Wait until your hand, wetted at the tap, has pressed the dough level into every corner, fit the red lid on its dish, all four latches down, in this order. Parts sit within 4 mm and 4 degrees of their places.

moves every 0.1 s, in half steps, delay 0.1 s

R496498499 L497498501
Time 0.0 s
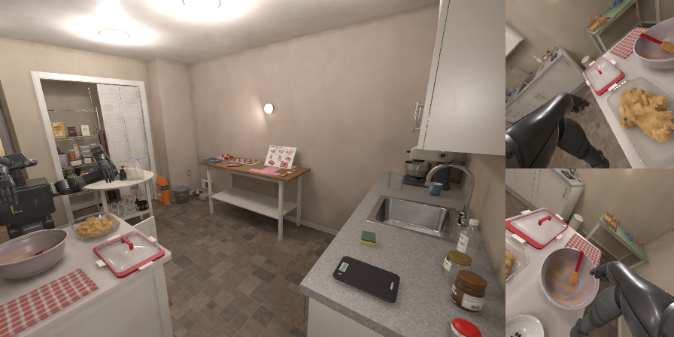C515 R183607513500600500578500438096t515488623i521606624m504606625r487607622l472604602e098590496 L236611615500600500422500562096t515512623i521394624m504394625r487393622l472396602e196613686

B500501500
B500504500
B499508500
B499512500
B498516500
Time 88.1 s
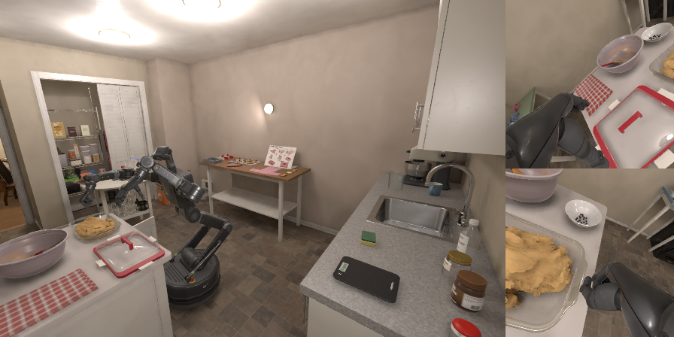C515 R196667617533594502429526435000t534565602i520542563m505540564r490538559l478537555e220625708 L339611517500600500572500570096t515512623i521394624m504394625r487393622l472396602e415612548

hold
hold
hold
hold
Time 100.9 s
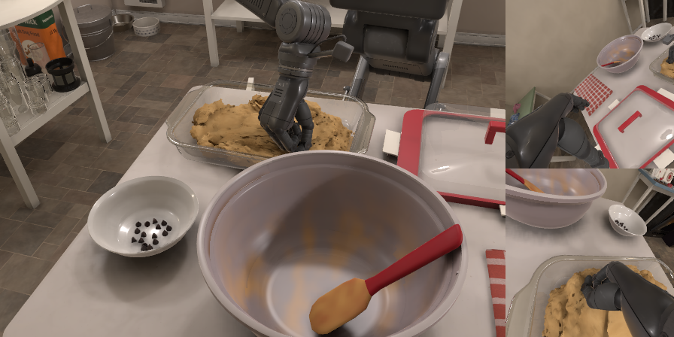C540 R515636424531595498426523437000t534567600i521542563m505540563r490538559l478537555e481578510 L624561420500600500544500590096t515512623i521394624m504394625r487393622l472396602e686562474

R505444504
R501462504t500501500m500499500
Rm500499499
Rm500499498
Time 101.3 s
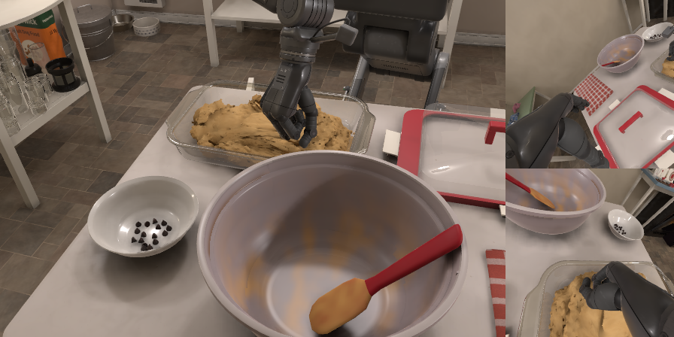C540 R516629424532595501426526437000t535563605i521542563m505541566r490538559l478537555e481574510 L624562419500600500544500590096t515512623i521394624m504394625r487393622l472396602e686562474

Rt499501498
hold
hold
Rt500501499
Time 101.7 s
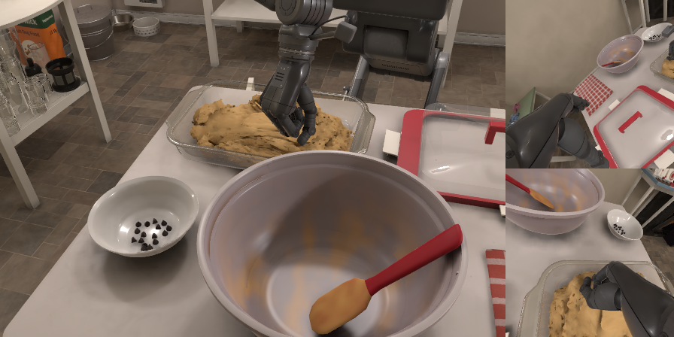C540 R516628424533594501427526437000t535564603i521542563m505540564r490538559l478537555e481574511 L624561419500600500544500590096t515512623i521394624m504394625r487393622l472396602e686562474

Rt500501499
R499504506
R505522516
R510542523
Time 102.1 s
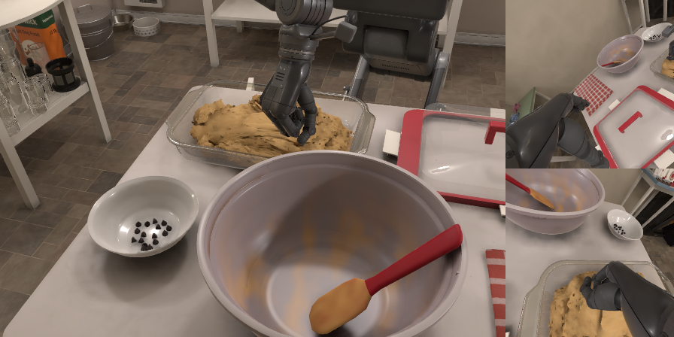C540 R516629425533594501427526437000t535565603i521542563m505540564r490538559l478537555e481574511 L624561419500600500544500590096t515512623i521394624m504394625r487393622l472396602e686562474

R513556518
R511552504
R512542499
R515540496
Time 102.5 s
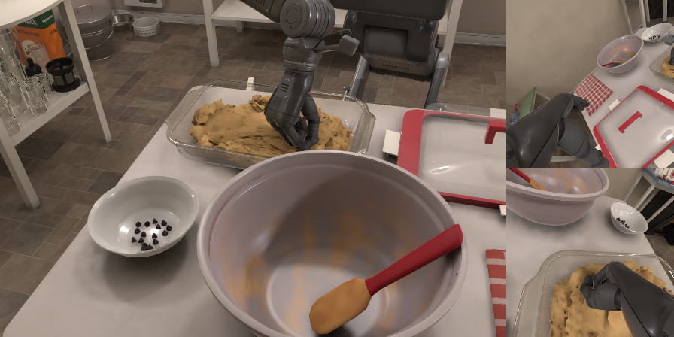C540 R518636427532595499426525437000t535566600i521542563m505540564r490538559l478537555e480578511 L624561420500600500544500590096t515512623i521394624m504394625r487393622l472396602e686562474

R518536497
R519534496t499498504m500500501
R520534497l500501500
R520534497
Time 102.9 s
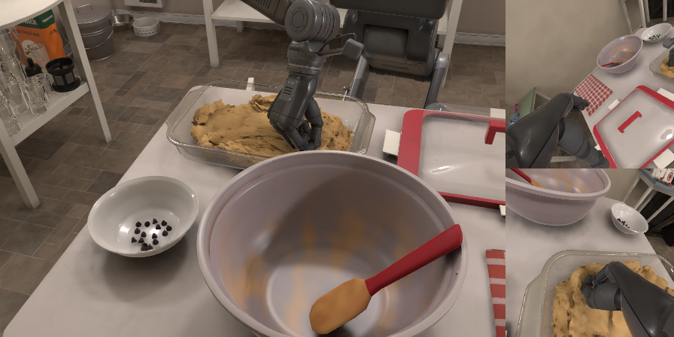C540 R519637426531595498426523437000t534567599i521542563m505540563r490538559l478537555e481578510 L624561420500600500544500590096t515512623i521394624m504394625r487393622l472396602e686562474

Rt500497505
R516518501506496495500m500501501
R514476502t500496506
R511436504506500495500t500496507
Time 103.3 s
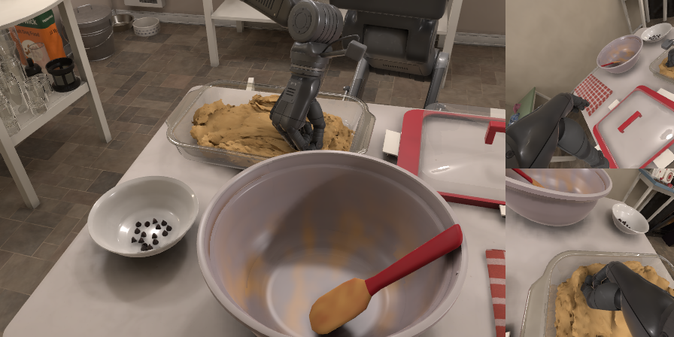C540 R520637425531595498425523437000t534567599i521542563m506540564r490538559l478538555e482578509 L624561420500600500544500590096t515512623i521394624m504394625r487393622l472396602e686562474

R498418511502512496500
R482426523500526500500t500499501
R473458528500534500500t500501499
R472480523502536499500t500502497
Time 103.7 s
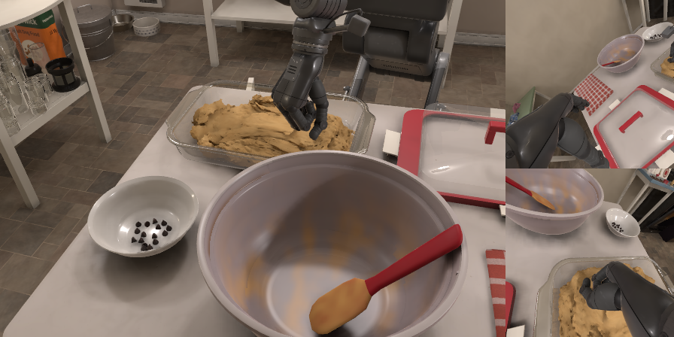C540 R521625426532595498422525443000t534563606i520542563m506541564r490538559l478538555e482572510 L625562419500600500544500590096t515512623i521394624m504394625r487393622l472396602e686562474

R476500518502538499500
R479514516500536500500
R484540515500530500500t500501498
R487566512500522500500
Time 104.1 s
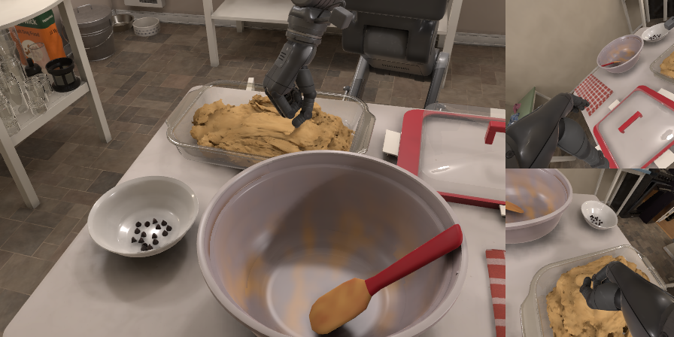C540 R516624430531594490410526465000t534564603i520542563m506541564r490538559l478538555e481570511 L624561419500600500544500590096t515512623i521394624m504394625r487393622l472396602e686562474

R496582505
R504576499
R512550496
R518542497
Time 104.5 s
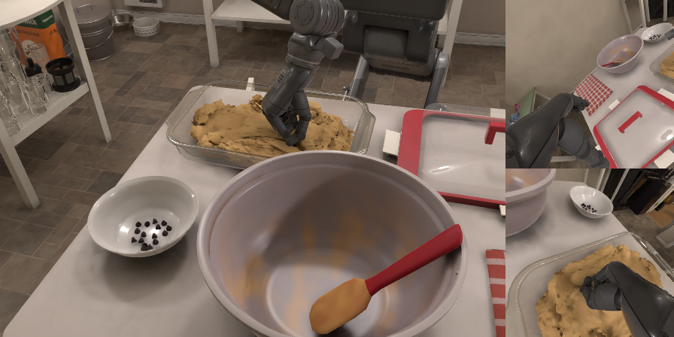C540 R514635431530594486407525474000t534565601i520542563m506540564r490538558l478538555e481576511 L624561419500600500544500590096t515512623i521394624m504394625r487393622l472396602e686562474

R518540494t500500502
R520538493
R521536494
R521536494t500498504
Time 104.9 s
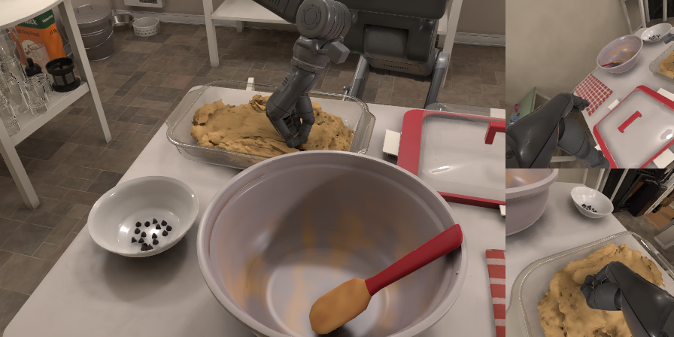C540 R516637430527595485406523474000t534567598i521542563m506540564r490538558l478538555e483577509 L624561420500600500544500590096t515512623i521394624m504394625r487393622l472396602e686562474

Rt500497505
R515522496
R514478499t500496506m499500500
R520450500t500496507
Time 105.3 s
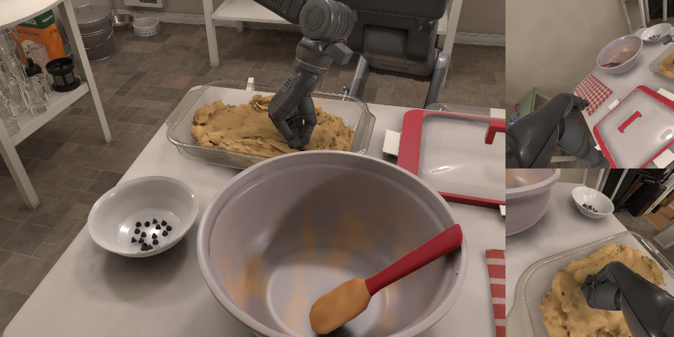C540 R516637429527595485406523474000t534568598i521542563m506540564r490538559l478538555e484577508 L624561420500600500544500590096t515512623i521394624m504394625r487393622l472396602e686562474

R536462501r501500500
R540498507t500501499
R534542509m501500500r500500499
R520556503r499500500
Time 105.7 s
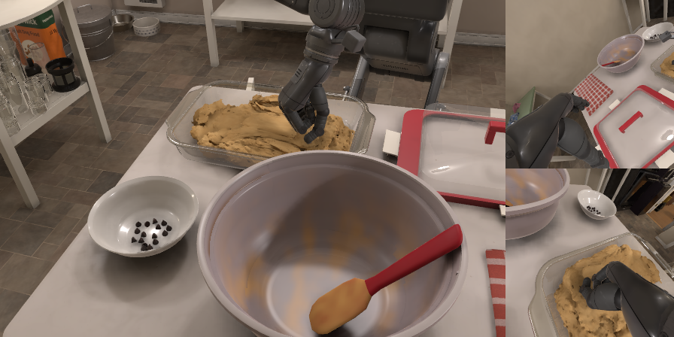C540 R523632429530595487407526473000t534564605i520542563m505540564r491538559l478538555e486574507 L625562419500600500544500590096t515512623i521394624m504394625r487393622l472396602e686562474

R512546499t500501499
R514540499
R518538497t499499502
R520536497505500496500
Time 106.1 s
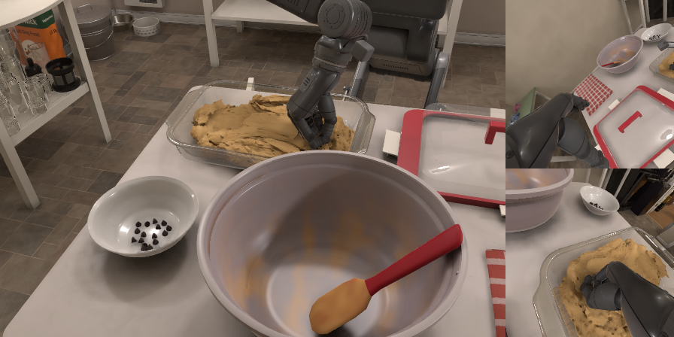C540 R525636429529595485407524473000t535567599i521542563m506540564r490538559l478538555e488577506 L624561420500600500544500590096t515512623i521394624m504394625r487393622l472396602e686562474

R520534497t498498504
R519534498
R517534500t498497505
R516520501t499496506r501499500
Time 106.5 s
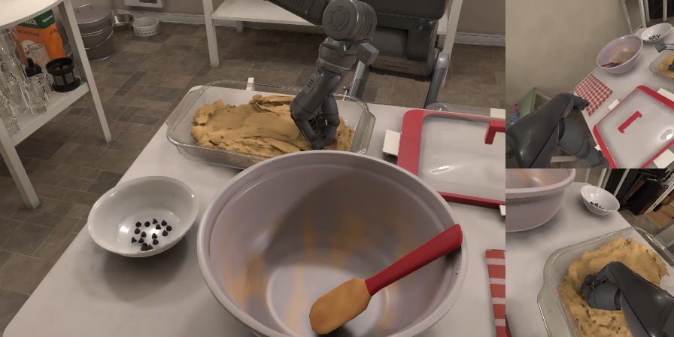C540 R526637428528595485406524474000t534568598i521542563m506540564r490538559l478538555e490577505 L624561420500600500544500590096t515512623i521394624m504394625r487393622l472396602e686562474

R514476502
R514444502t499495507r500500499
R513446500t499495507m499500500r500500499
R501466504t499499501 L500494507
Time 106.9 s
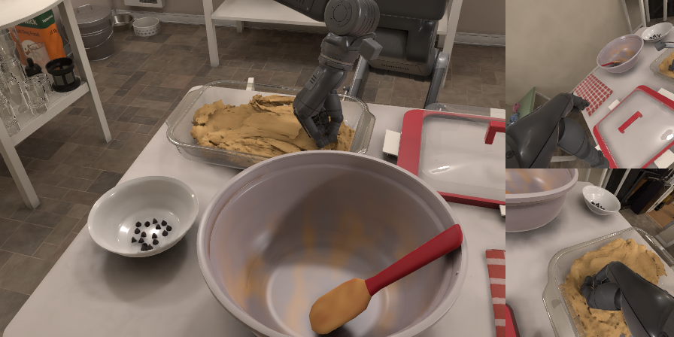C540 R529633428530595487407526474000t534565603i520542563m506540564r491537559l478538555e491575504 L624562419500600500544500590096t515512623i521394624m504394625r487393622l472396602e686562474

R498490507t500501498
hold
Rt501502497m501500500
hold
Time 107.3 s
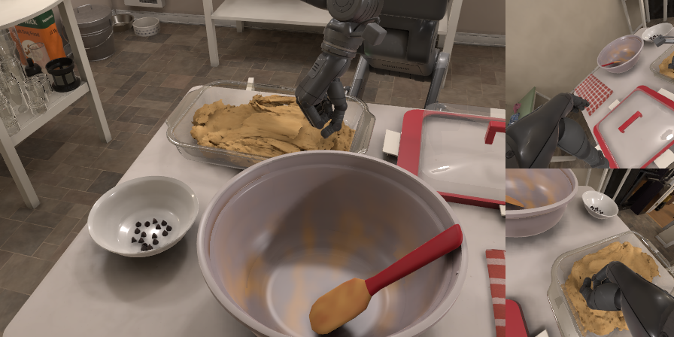C540 R529629428530594487407526474000t534564604i520542563m505541564r491537558l478538555e491573505 L624561420500600500544500590096t515512623i521394624m504394625r487393622l472396602e686562474

hold
hold
hold
R482494539
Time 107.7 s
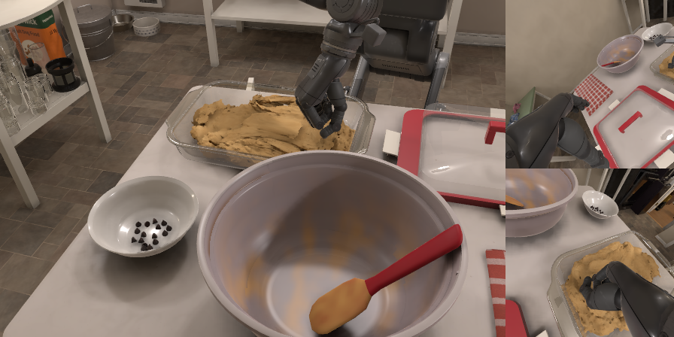C540 R529629428530594487407526474000t535564602i520542563m506541564r491537558l478538555e491573505 L624561419500600500544500590096t515512623i521394624m504394625r487393622l472396602e686562474

R466492575
R457504597
R464524589
R483552560
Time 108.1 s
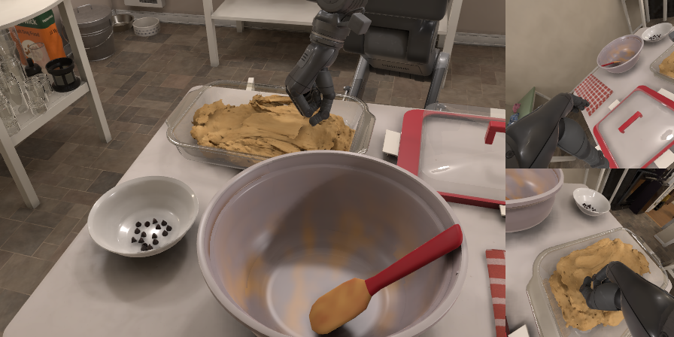C540 R524629439530594486407526474000t535565602i520542563m506541564r491537558l478538555e481571511 L624561419500600500544500590096t515512623i521394624m504394625r487393622l472396602e686562474

R502568526
R514558505
R517540502
R520536503r499501501
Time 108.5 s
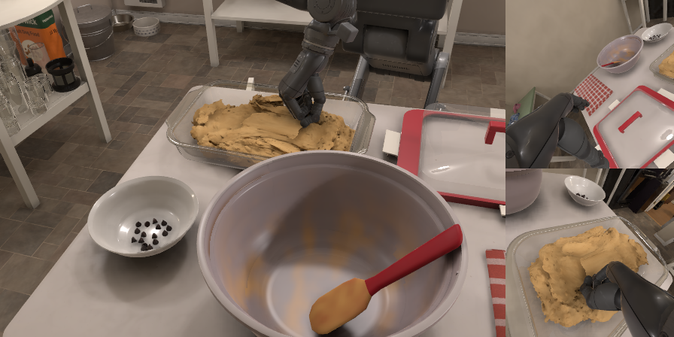C540 R522636446529595486407525473000t535566600i521542563m506540564r491537558l478538555e476575514 L624561420500600500544500590096t515512623i521394624m504394625r487393622l472396602e686562474

R522534503t499499503
R524532505m499500500l500499500
R524532505r500501501
Rt499497505
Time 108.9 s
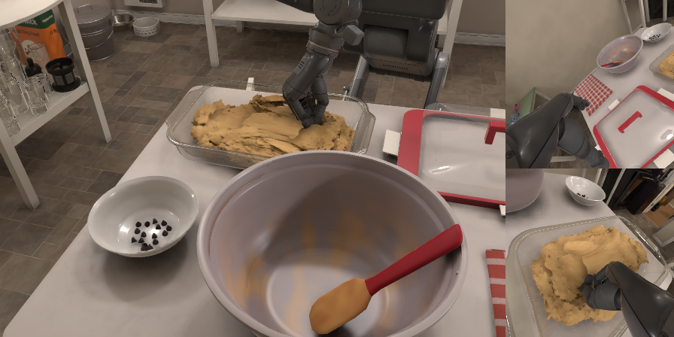C540 R524637446528595486406523474000t535568598i521542563m506541564r490538558l478538555e478575513 L624561420500600500544500590096t515512623i521394624m504394625r487393622l472396602e686562474

R518524504t499496506
R516484505t498495507r500500501l501500499
R517448502
R514460495t499494508
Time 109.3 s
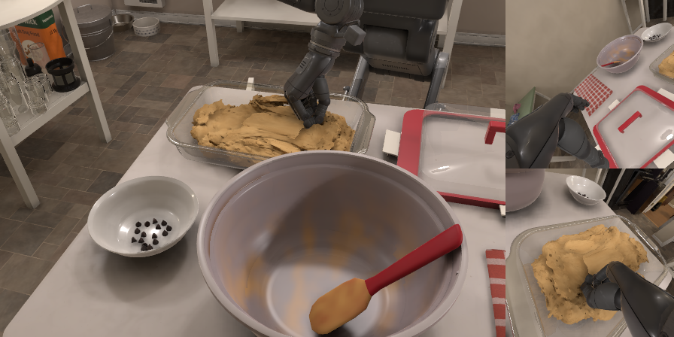C540 R525636446528595487406524474000t534568599i521542563m505541564r490538559l478537555e478575512 L624562419500600500544500590096t515512623i521394624m504394625r487393622l472396602e686562474

R506498488t499497504m501500500r500500499
R505544494t500501499
R508554497t501502498
R510548503t501502498
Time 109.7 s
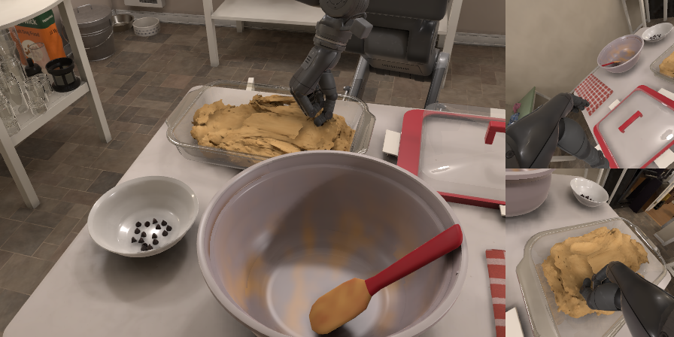C540 R528634444530594487407526473000t534564604i520542563m506540564r490538559l479537554e480574511 L625561419500600500544500590096t515512623i521394624m504394625r487393622l472396602e686562474

R512542503
R515538504t499499502l500500501
R518536504e514510489
R521534504e513510490
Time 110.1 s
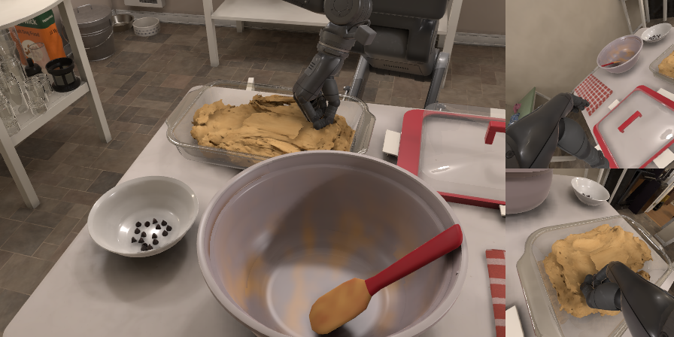C540 R529637444528595485407524473000t535568597i521542563m506540564r490538558l479537554e481576510 L624561420500600500544500590096t515512623i521394624m504394625r487393622l472396602e686562474

R521534504t499497505m499500500
Rt498497506
R516526505t498496507r500499500l500501500
R514486505504500495500t498495508
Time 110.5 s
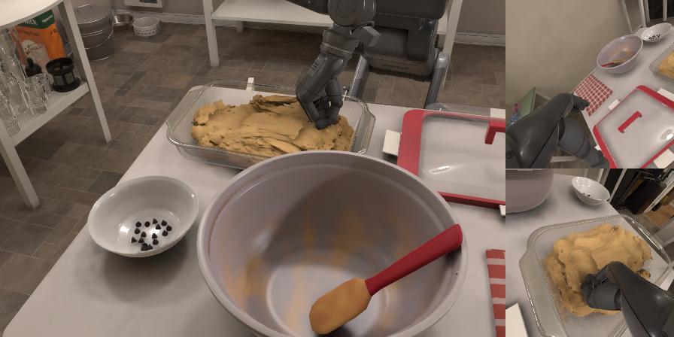C540 R530637444528595485406523474000t535568596i521542563m505541564r490538559l478537555e482575510 L624561420500600500544500590096t515512623i521394624m504394625r487393622l472396602e686562474

R514450502t498495509
R519458488t498494509
R518492477m501500500l500499500
R515542484t501500499r500501500
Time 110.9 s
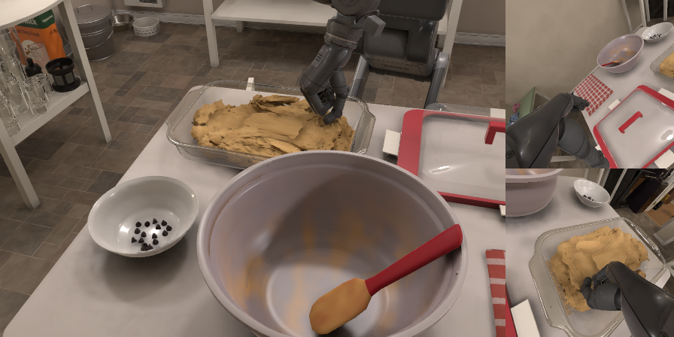C540 R533631443530595487407525474000t534564605i520542563m505540564r490537559l478538554e484572509 L624562419500600500544500590096t515512623i521394624m504394625r487393622l472396602e686562474

R512560493t501501498
R512556503t502501498
R514544505
R516538505
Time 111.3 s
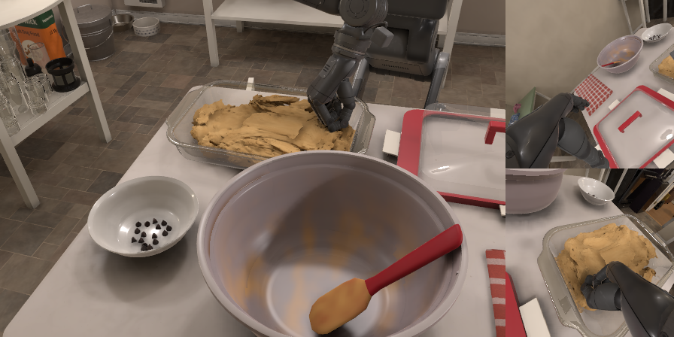C540 R535637441529594485407524474000t534567597i521542563m506540564r490538559l478537554e487575507 L624561420500600500544500590096t515512623i521394624m504394625r487393622l472396602e686562474

R518534507t500498505
R519534506t500497506
R519532506t499497507
R518532507t499496509m499499500
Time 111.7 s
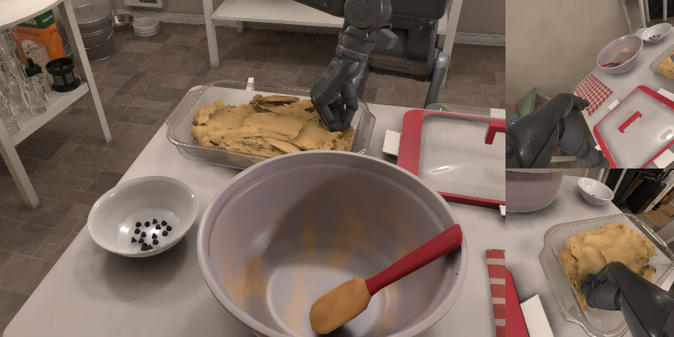C540 R537638441528595484406523474000t535569595i521542563m506541564r490538559l478537554e488576506 L624561420500600500544500590096t515512623i521394624m504394625r487393622l472396602e686562474

R515524506t499495510
R512484506t498493511m500499499l501501500
R511446504t498492512m500500499r500499499
R510442503t498491512
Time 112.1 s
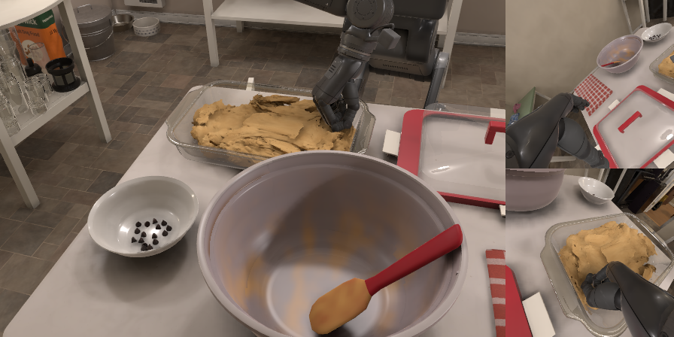C540 R538637442528595485406524474000t535569597i521542563m505540564r490538559l478537555e489575506 L624561420500600500544500590096t515512623i521394624m504394625r487393622l472396602e686562474

Rt499495505
Rt501500499l500499500
Rt501502497r500501500
Rt501503496
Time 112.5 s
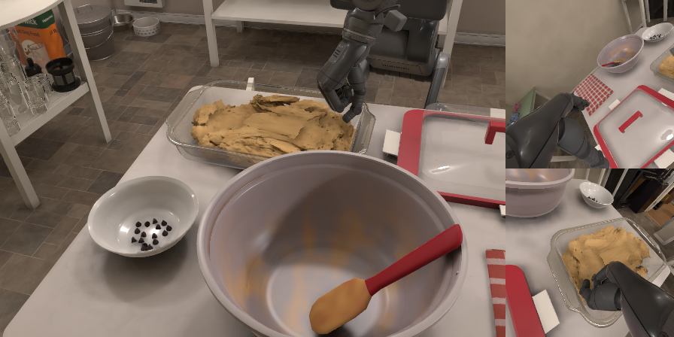C540 R540630442530595487407526474000t534561607i520542563m505540564r490537558l479538554e489571506 L625561419500600500544500590096t515512623i521394624m504394625r487393622l472396602e686562474

hold
Rt500502497
R500498503t500502497
hold
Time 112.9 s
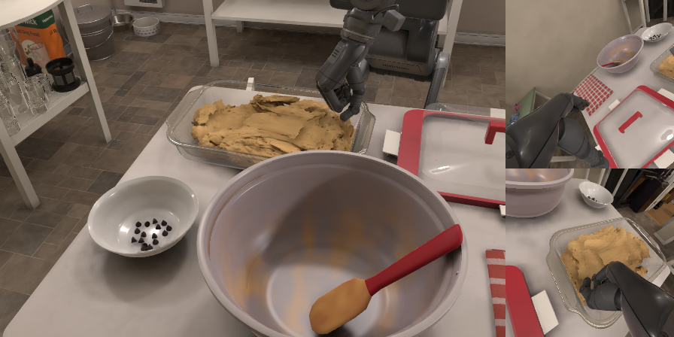C540 R539630442530594487407526474000t535564604i521542563m505540564r490538558l478537554e489571506 L624561419500600500544500590096t515512623i521394624m504394625r487393622l472396602e686562474

R488490507500504500500
R460470513500512500500
R432456519500522500500
R418462521500530500500
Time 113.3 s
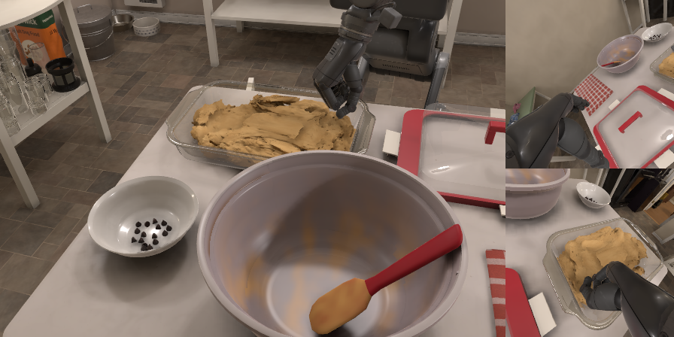C540 R537628443530595486406526477000t535565602i521542563m505540564r490538558l478537554e487570507 L624561419500600500544500590096t515512623i521394624m504394625r487393622l472396602e686562474

R418480521500534500500
R422492519500536500500
R423498517500538500500
R426504518500538500500
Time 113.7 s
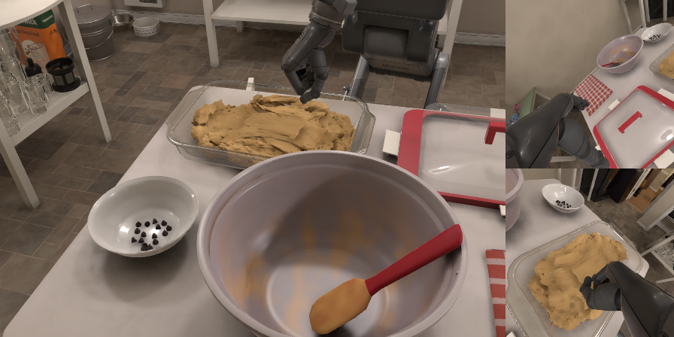C540 R521623446526594480404526497000t535565602i521542563m505540564r490538558l478537554e479568513 L624561419500600500544500590096t515512623i521394624m504394625r487393622l472396602e686562474

R430520517500534500500
R444546515500528500500
R458568511500520500500
R472580509
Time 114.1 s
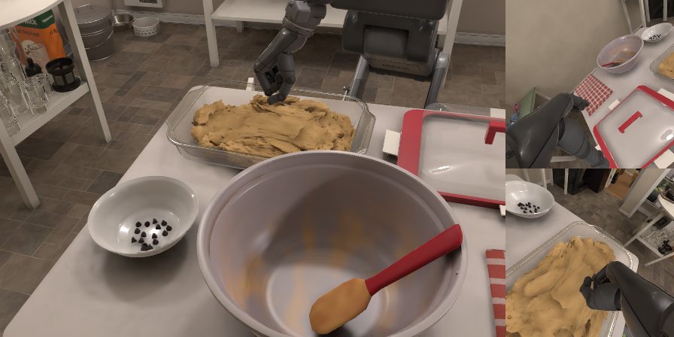C540 R508627449521594474405526519000t535565602i521542563m505540564r490538558l478537554e473570517 L624561419500600500544500590096t515512623i521394624m504394625r487393622l472396602e686562474

R479572508
R480552510
R478542511t499500503
R476538511m501501501
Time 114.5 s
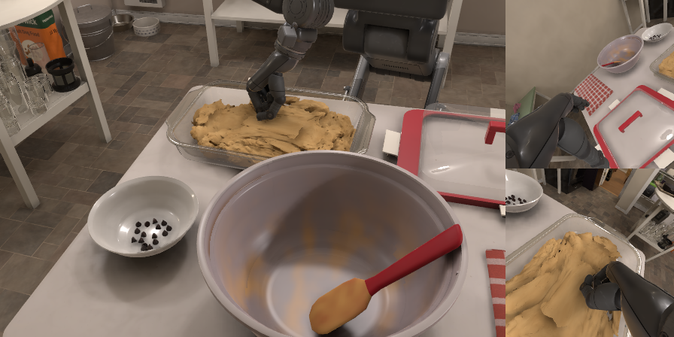C540 R504636449518594472406525523000t536566597i521542563m505540563r490538558l478537554e471575518 L625561420500600500544500590096t515512623i521394624m504394625r487393622l472396602e686562474

R473536510t498499505m501501502
R473534510t497499506r500500501l500501500
R474534509t497499507m500502503
Rl500501501
